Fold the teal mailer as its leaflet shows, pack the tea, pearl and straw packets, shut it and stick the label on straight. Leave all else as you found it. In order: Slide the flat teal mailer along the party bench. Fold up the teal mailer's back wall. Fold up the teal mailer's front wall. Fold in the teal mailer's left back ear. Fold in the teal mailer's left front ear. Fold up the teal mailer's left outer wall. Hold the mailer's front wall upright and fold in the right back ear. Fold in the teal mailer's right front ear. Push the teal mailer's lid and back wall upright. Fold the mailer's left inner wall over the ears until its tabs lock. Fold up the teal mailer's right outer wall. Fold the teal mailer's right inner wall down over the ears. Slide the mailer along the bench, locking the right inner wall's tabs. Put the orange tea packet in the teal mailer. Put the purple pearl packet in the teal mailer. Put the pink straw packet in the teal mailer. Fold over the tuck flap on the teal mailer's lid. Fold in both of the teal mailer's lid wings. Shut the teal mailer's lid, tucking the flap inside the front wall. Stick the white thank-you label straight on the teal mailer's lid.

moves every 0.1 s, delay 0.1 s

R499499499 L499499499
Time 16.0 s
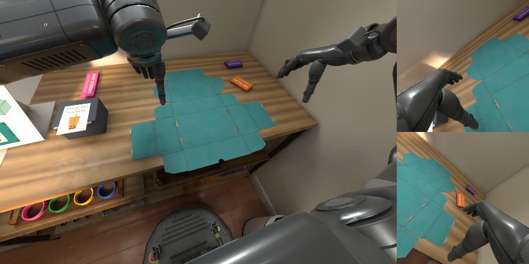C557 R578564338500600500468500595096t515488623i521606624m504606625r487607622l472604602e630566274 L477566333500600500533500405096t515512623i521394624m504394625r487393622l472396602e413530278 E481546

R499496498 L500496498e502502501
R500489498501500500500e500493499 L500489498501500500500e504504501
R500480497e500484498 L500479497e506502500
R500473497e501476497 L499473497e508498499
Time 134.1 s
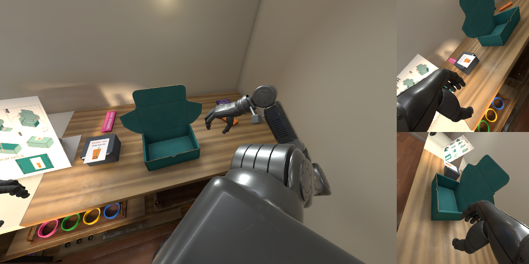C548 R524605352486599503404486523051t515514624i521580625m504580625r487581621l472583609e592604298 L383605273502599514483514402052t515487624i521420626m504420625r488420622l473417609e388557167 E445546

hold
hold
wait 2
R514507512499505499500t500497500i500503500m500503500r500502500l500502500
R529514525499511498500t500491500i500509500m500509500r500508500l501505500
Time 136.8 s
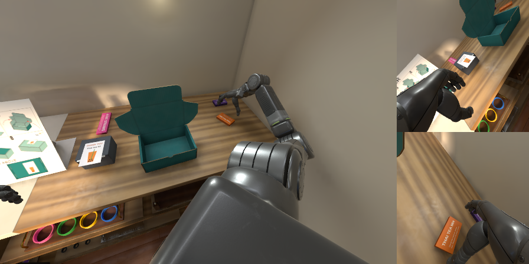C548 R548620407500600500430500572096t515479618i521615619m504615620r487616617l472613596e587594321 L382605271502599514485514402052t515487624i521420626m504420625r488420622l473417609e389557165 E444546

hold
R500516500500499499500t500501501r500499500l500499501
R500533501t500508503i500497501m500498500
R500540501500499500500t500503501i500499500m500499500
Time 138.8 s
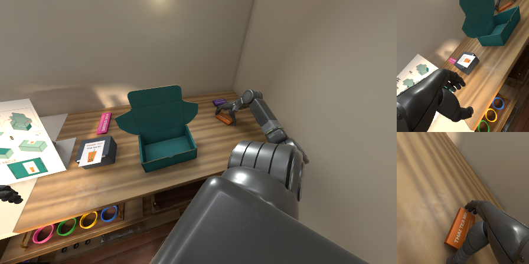C548 R548639407500600500429500570096t515480619i521614619m504615621r487614617l472612597e585600318 L382605271502599514485514402052t515487624i521420626m504420625r488420622l473417609e389557165 E444546

Rt500505503i500495503m500494503r500496503l500496503
Rt500505502i500495503m500494502r500494503l500493504
Rt500506502i500495502m500495501r500493502l500494504
Rt500506502i500494502m500495501r500494501
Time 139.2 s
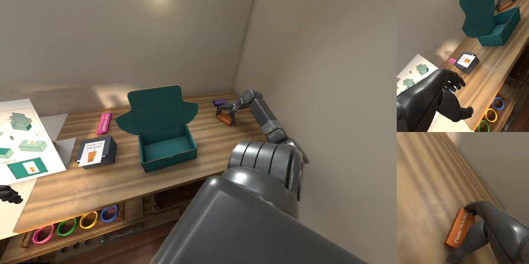C548 R548639407500600500429500570096t515486622i521609623m504608624r487610620l472606601e585600318 L382605271502599514485514402052t515487624i521420626m504420625r488420622l473417609e389557165 E444546

Rt500503501m500495500r500495500l500499500
Rt500498499i500503499m500494500r500495500l500498501
Rt500499500i500503499m500499500r500497500
Rt500506502i501500500r500499500
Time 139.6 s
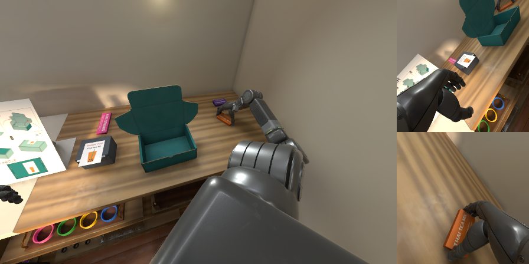C548 R548639407500600500429500570096t515488623i521605624m504602625r487602621l472601604e585600318 L382605271502599514485514402052t515487624i521420626m504420625r488420622l473417609e389557165 E444546

Rt500514504i500495502m500500501
Ri500494502m500497501r500497501
Rt500512503i500495502m500493501
Rt500512503i500493502m500492500l500498501
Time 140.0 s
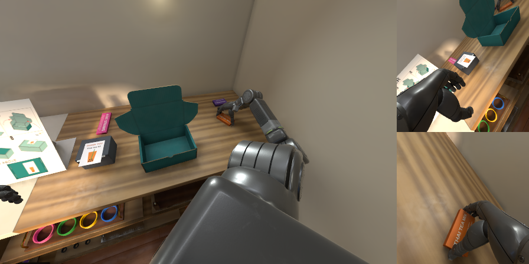C548 R548639407500600500429500570096t515491624i521604625m504603625r487603621l472600604e585600318 L382605271502599514485514402052t515487624i521420626m504420625r488420622l473417609e389557165 E444546

hold
Rt499513503m500494500
Ri500496501
R500496499500499500500
R499478498500495500500
R496458497501490500500
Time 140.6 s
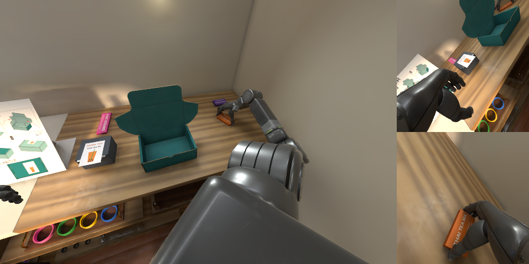C548 R549639407501600500429501570096t515490624i521603625m504602625r487602622l472599605e585600318 L382605271502599514485514402052t515487624i521420626m504420625r488420622l473417609e389557165 E444546

R488447491501487500500e508479511
R482450483500486500500
R481461472499487500500
R484472463500487500500
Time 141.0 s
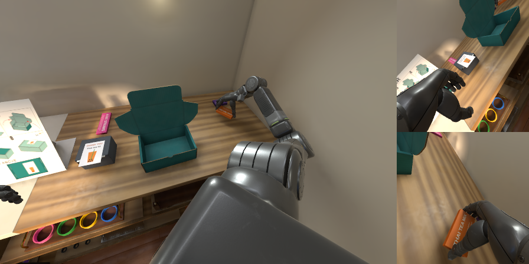C548 R545621404500600501418500558096t515490624i521603625m504602625r487602622l472598605e587593321 L382605271502599514485514402052t515487624i521420626m504420625r488420622l473417609e389557165 E444546

R487481454500487500500
R488487449499487500500
R485492448499487500500
R479496449499487501500
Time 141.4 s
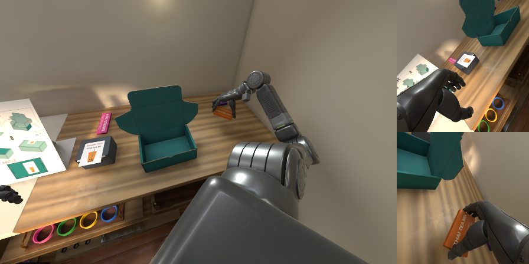C548 R539612387501600501409500542096t516490624i521603625m504602625r487602622l472598605e590595315 L382605271502599514485514402052t515487624i521420626m504420625r488420622l473417609e389557165 E444546

R474499451499487500500
R472500451499486500500
R472500452500486500500
R472500453499487501500e502504489
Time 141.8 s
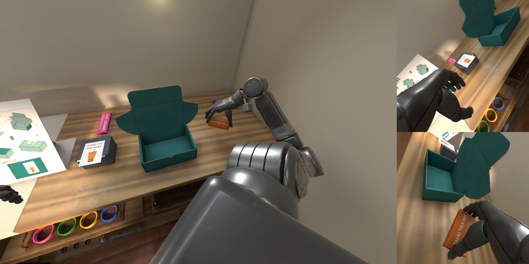C548 R530611367501600501403500524096t516490624i521603625m504602625r487602622l472598605e591600308 L382605271502599514485514402052t515487624i521420626m504420625r488420622l473417609e389557165 E444546

R466500461499487500500t498512503
R459500473499487500500
R451501485500487500500
R447502492500487501500
